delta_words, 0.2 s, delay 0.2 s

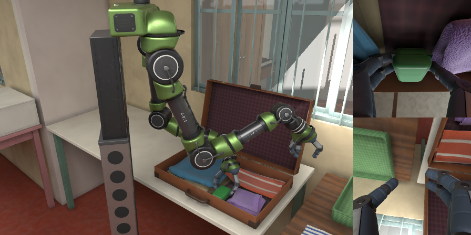R 519 628 1065, 30 92 26, -85 14 51, 49, tips 0 -33 146, 12 32 146, -12 32 147. L 211 881 1171, -28 86 -42, 75 -7 -65, 57, tips 0 36 145, 12 -38 146, -12 -37 146. Base. Camera 1699, -1 39 92, 100 2 0

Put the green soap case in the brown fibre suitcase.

R right 0 tipaway 0 open 1t500500500i500500500m500500500 L down 4 away 1 tipaway 0 close 15t500485497i500513498m500512498 B500500500
